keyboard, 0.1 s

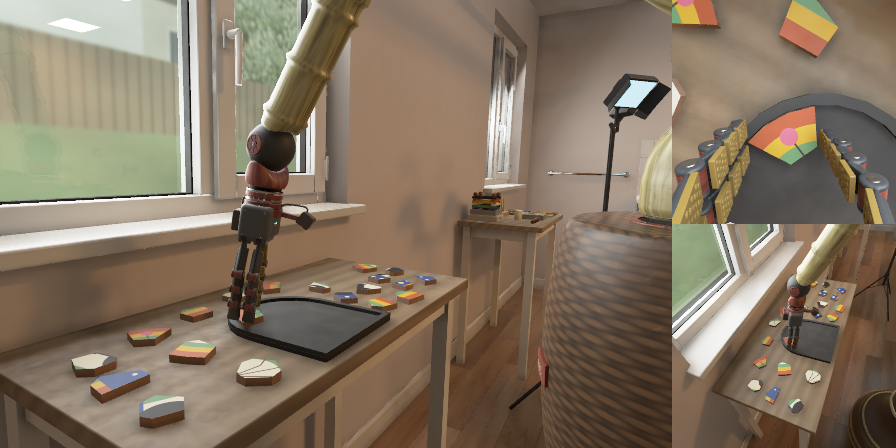R -150 245 773, -14 99 2, 11 0 99, 69. Camera 289, 0 13 99, 100 -2 0

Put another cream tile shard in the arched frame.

> a4 r7 s2 k1 e5 x8
